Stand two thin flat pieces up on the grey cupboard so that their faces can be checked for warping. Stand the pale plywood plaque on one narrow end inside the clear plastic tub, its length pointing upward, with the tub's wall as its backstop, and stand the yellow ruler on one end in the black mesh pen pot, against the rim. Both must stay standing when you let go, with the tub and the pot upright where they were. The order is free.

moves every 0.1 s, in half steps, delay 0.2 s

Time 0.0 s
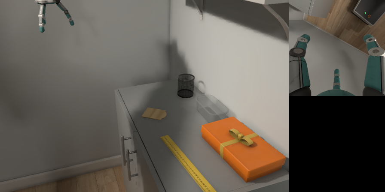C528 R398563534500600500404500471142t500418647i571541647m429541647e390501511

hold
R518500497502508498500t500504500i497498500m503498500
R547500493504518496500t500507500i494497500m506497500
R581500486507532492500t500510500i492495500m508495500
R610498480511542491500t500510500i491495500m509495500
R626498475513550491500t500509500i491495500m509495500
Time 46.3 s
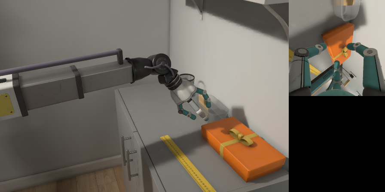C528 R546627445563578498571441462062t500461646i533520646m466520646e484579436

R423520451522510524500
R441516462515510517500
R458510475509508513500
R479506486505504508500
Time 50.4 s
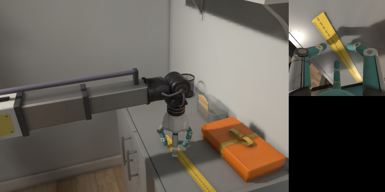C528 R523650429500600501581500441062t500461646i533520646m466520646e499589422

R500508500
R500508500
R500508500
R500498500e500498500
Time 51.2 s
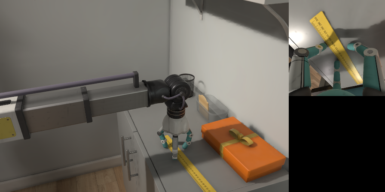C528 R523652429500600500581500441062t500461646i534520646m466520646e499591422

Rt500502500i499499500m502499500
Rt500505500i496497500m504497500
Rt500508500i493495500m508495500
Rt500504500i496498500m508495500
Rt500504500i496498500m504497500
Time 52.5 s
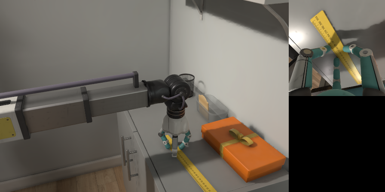C528 R523652429500600501581500441037t500474645i523513645m477512645e499591422

R488500493500490500500
R477500486500480500500
R465500478500470500500t500497502i502501502m498503502
R462500473500466500500t500497501i502501502
R475500482500478500500i502501502
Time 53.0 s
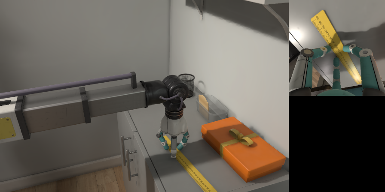C528 R520652427500600501586500449037t500474645i523513645m477512645e494591419

R490500493t500499500i502501502
R500500500498498502500
R502500500500500500500
hold
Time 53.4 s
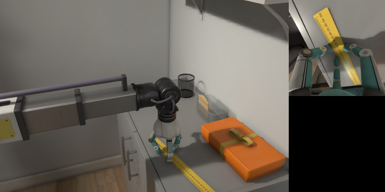C528 R515652424501600501592500461041t500471646i525514646m475514646e491591417

hold
hold
hold
R490502495500498502500
R481502489500496502500
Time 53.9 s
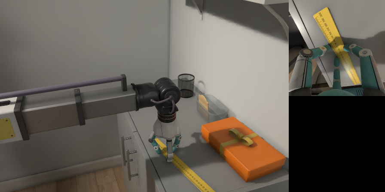C528 R515652424501600502592499461041t500471646i524514647m475514647e491591416

R467502478498490502500
R462502471498482500500
R458500465498476502500
R462500463498474502500i500500501m498499501
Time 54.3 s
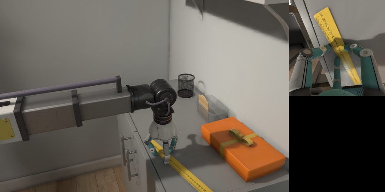C528 R511652421502600502594499466042t500471646i526515647m477515646e487591414

R468500466498476502500
R472502470498478502500i500499500
R480502477498482502500
R487500483498486502500i500499500
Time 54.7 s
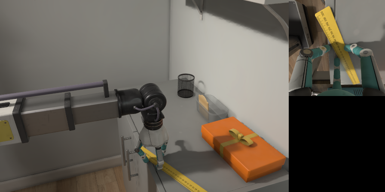C528 R504652414502600502598499483042t500471646i526515647m476514647e479591408

R495500490498492502500i499498501m497500501
R498500496m499501500
Ri499499501
Rm501501499
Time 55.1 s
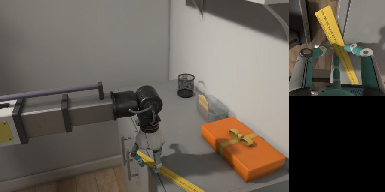C528 R501652411501600502600499491042t500471646i525514646m475513647e476591405

hold
R500494500e502494502
R500484500i499499501e502484502
R502480500e502480502
Ri500500499
hold
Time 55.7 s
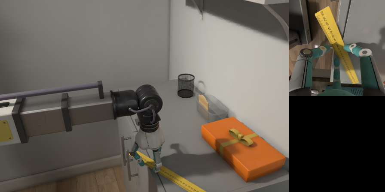C528 R501650411501600501600499491041t500471646i525514647m475514646e476588405

hold
hold
R495498510493506491500t500498500i502502500m498501500
R492496522485514481500t500496500i504503500m496502500
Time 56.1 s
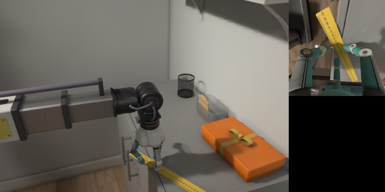C528 R501649411501600501600499491041t500471646i525514646m475514646e476588405

R486490535476524470500t500496500
R485484541473528462500
R481474545471530458500
R475462544473530454500
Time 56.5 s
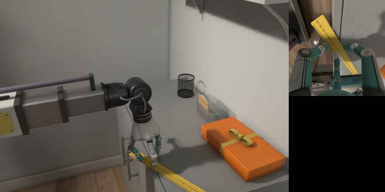C528 R500647417519597484595478478050t500467646i528516646m472516646e464588418

R469454542475530452500
R461444537479528450500
R456438533482526449500
R450430531482522449500
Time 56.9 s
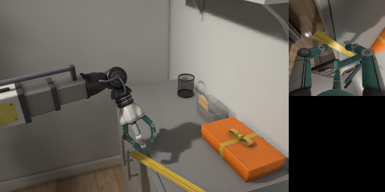C528 R495639424541584464579448468050t500467646i529517646m471517646e451588432

R454432527485520453500
R460438523489516459500
R469452516492512469500
R477464510494508477500
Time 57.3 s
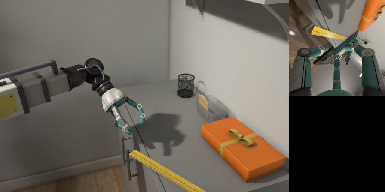C528 R485624430561558446547419466050t500467646i529517646m471517646e429588447

R490480505497504488500
hold
R500498500
hold
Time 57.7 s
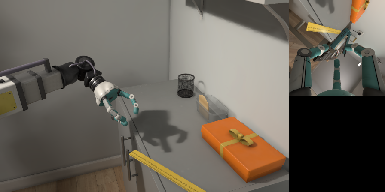C528 R482618432565550442537413466050t500467646i529517646m471517646e424588450

R500500500
R500508500e500506500
R500520500e500518500
R500534500e500534500
R500546500e500542498
R500556500e502546498
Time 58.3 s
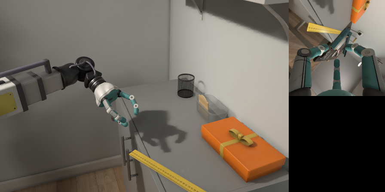C528 R482620432565550442537413466050t500467646i529517646m471517646e424589450

R500560500e502546498
R500556500e502546498
R500552500e500546500
R500550500e500546500
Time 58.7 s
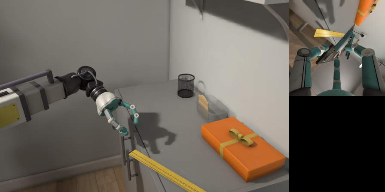C528 R482631432564551443538414465050t500467646i529517646m471517646e425599450

R500552500e500546500
R500550500e500546500
R500550500e500546500
R500550500e500546500
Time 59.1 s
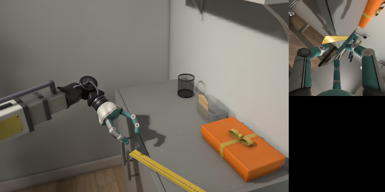C528 R482642432564552443538414465050t500467646i529517646m471517646e425611450

R500548500e500546500
R500540500e498546502
R500526500e498530502
hold
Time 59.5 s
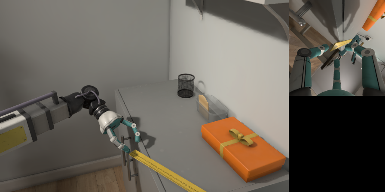C528 R482650432564551443538414466050t500467646i529517646m471517646e425619450

hold
R504498496
R509500493t500504500i497498500m503498500
R513500489t500505500i496498500m504498500
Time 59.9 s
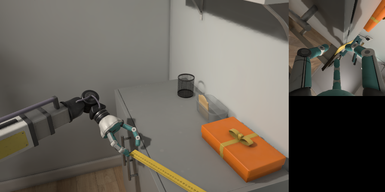C528 R482654432565550442537413466050t500467646i529517646m471517646e424623450

R515500485i496498500
R517500485t500505500i496498500m504498500
R517500485t500505500i496497500m504498500
R515500487i496497500m504498500
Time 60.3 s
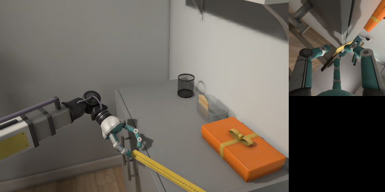C528 R485654430565550442537413466043t500471646i526515646m474515646e426623448

R511500491t500505500i496497500m504498500
R504500496t500504500i496498500m504498500
Rt500504500i496498500m504498500
Rt500505500i496498500m504498500
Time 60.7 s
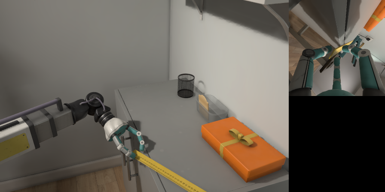C528 R488654427565550442537413466033t500477646i521512646m479513646e429623446

Ri496498500m504498500
Rt500505500i496498500m504497500
Rt500505500i496498500m504497500
Ri496497500m504497500
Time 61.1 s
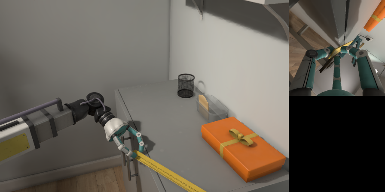C528 R488654427565550442537413466022t500483646i517510647m483510646e429623446

Rt500505500i496497500m504498500
Rt500499500i496497500m504497500
Ri495497500m504497500
Rt500500499i495496499m505497499
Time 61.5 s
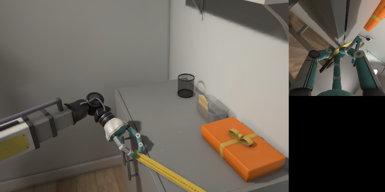C528 R488654427565550442537413466014t500486647i513508647m487508647e429623446

R500500500i494496499m505497499
Ri494496499m505497499
Rm504497500
Ri498497499m502497500
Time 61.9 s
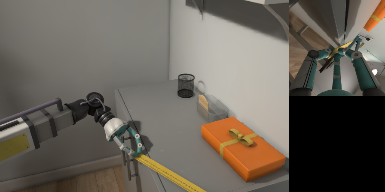C528 R488653427565550442537413467008t500484647i508506648m492506647e429623446

Rt500507497i493494495m506495496
Rt500512494i487491490m512492491
R500498500t500516492i483488487m516490488
R500492500i484489488e502490500
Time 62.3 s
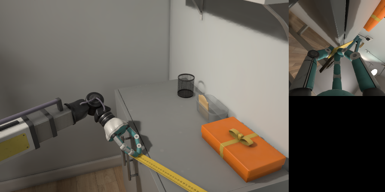C528 R488653427565550442537413467006t500484647i507505648m493505647e429623446

R500484500e502482500
R500474500e502474500
R500468500500500502500e502466500
R500462500e502460500
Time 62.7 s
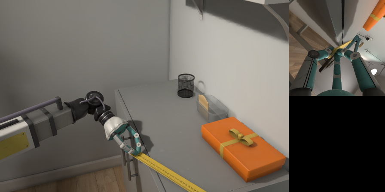C528 R488651427565550442537413467003t500485647i505504646m494504646e429621446

R500456500e500458500
R500448500e500454502
R500442500e498454502
R500444500e498454502
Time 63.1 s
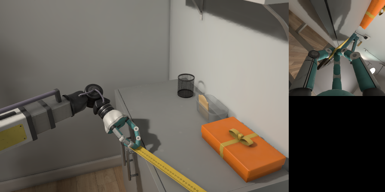C528 R488642427565549442537413467002t500486646i505503646m494503646e429610446

R500446500e500454500
R500446500e500454500
R500448500e500454500
R500450500e500454500
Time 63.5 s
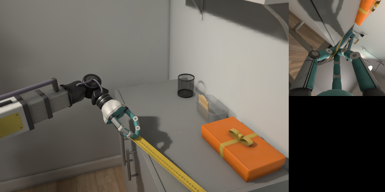C528 R488631427565548441536412468000t500488646i505503646m494503645e429600446

R500450500e500454500
R500450500e500454500
R500448500e500454500
R500448500e500454500
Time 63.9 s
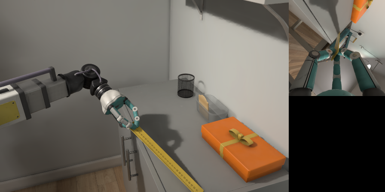C528 R488621427565548442536413468000t500489645i505503646m494503645e429590446

R500446500e500454502
R500446500e500454502
R500446500e500454502
R500446500e500454502
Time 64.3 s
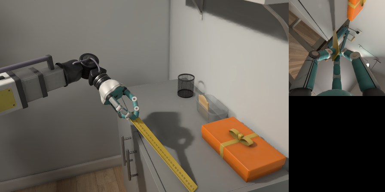C528 R488613427565548442536413468000t500489645i505503646m494503645e429583446

R500446500t500510495e500454502
R500446500e500454500
R500446500e500454500
R500448500e500454500
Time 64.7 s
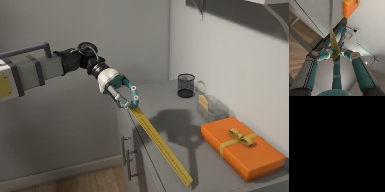C528 R488602427565548441536412468000t500489645i505503646m494503645e429573446

R500448500e500454500
R500446500e500454500
R500448500e500454500
R500450500e500454500
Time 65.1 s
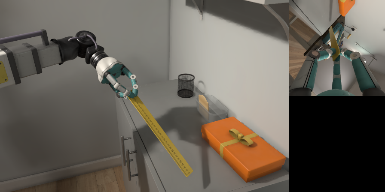C528 R488593427565548442536413468000t500489645i505503646m494503645e429563446

R500448500e500454500
R500446500502500502500e500454502
R500448500e500454500
R500448500e500454500
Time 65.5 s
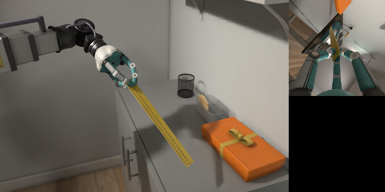C528 R488583427565549442536413468000t500489645i505503646m494503645e429553446

R500448500e500454500
R500454500e500454500
R500462500e502454498
R500470500e502466498
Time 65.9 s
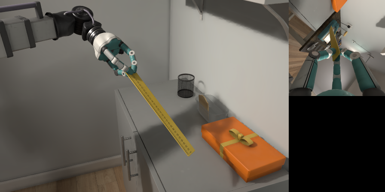C528 R488573427565549442536413468000t500489645i505503646m494503645e429543446

R500478500e500478500
R500488500e500488500
hold
hold
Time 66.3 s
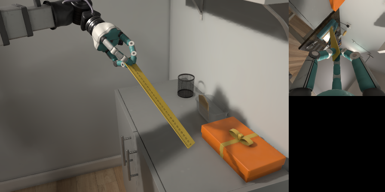C528 R488566427564550442537413467000t500489645i505503646m494503645e429535446

R508502525500492500500
R520504552502482500500t500516491i478487483m521488484
R532504580504474500500t500518489i476486480m523487481
R539504599504468500500i475486480
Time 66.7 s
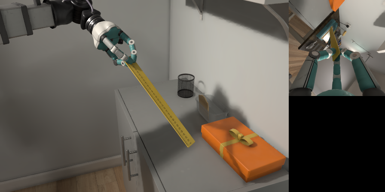C528 R489566430566550445539414468000t500489645i505503646m494503645e429535448

R537504609502464502500
R532504613502462502500t500517490
R526504612504462502500
R522504614504464502500
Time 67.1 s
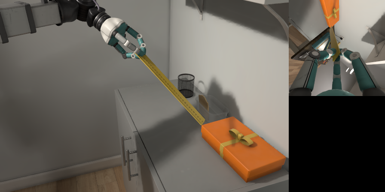C528 R497567451577552462546415476000t500490645i505503646m495503645e432535458

R516504615504464502500
R512504617504464502500
R506504617504462502500
R500504616502462502500
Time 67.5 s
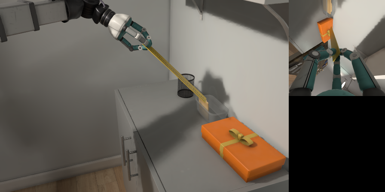C528 R502568476583554484552416487000t500490645i505503646m495503645e433535468

R494504614502464502500
R490504614502464502500
R489504601502468502500
R488502585502474502500
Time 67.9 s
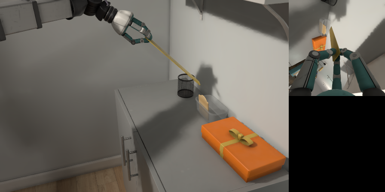C528 R501569501583556507556417500000t500490645i505503646m495503645e434535479

R490502563502480502500
R491500545502484500500
R494500524
R497500508500496500500
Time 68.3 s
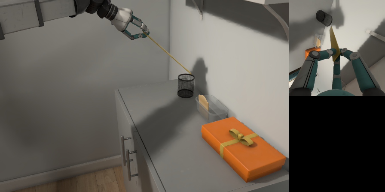C528 R499570518579557522556418509000t500490645i505503646m495503645e434535485

R500500500
hold
R502500500
R510508507500500504500
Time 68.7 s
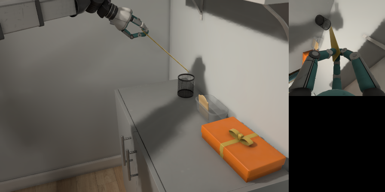C528 R499570520579557524556418511000t500490645i505503646m495503645e434535486

R521516514499502510500
R535526518497502516500
R547532519495500520500
R553532518495500520500
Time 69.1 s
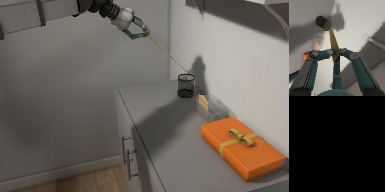C528 R501571521577559524559420511000t500490645i505503646m495503645e437535487

R553530518495500520500
R549526515495500518500
R543520513495500514500
R533512508497500510500
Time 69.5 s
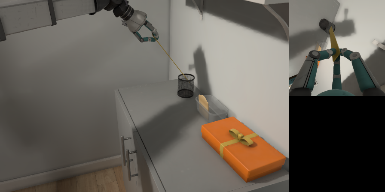C528 R512579525567572521570430514000t500490645i505503646m495503645e456535495

R522508508498500506500
R510504505
hold
hold
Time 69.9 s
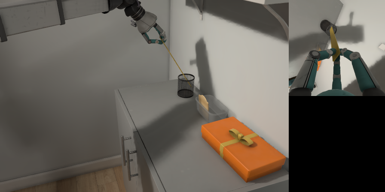C528 R518582527562576519574435515000t500490645i505503646m495503645e462535497

hold
R500500500
hold
R500502500
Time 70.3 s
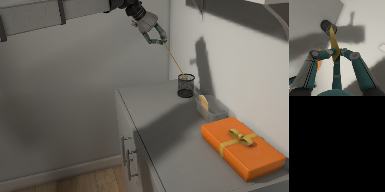C528 R518582527562576519575435516000t500490645i505503646m495503645e463535498

R500504500
R500506500
R500506500
R500508500
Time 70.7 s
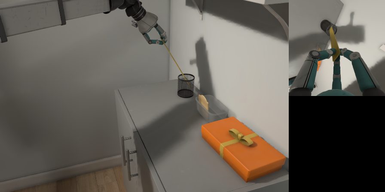C528 R518582527562576519575435516000t500490645i505503646m495503645e463536498

R500508500
R500510500
R500508500
R500510500
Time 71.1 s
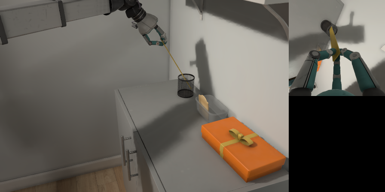C528 R518584527562576519575435516000t500490645i505503646m495503645e463537498

R500510500
R500510500
R500510500
R500510500
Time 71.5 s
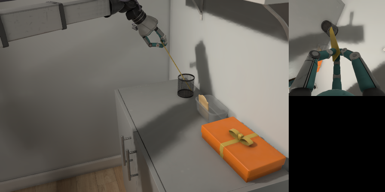C528 R518586527562576519575435516000t500490645i505503646m495503645e463539498

R500510500
R498508500
R498508500
R500508500
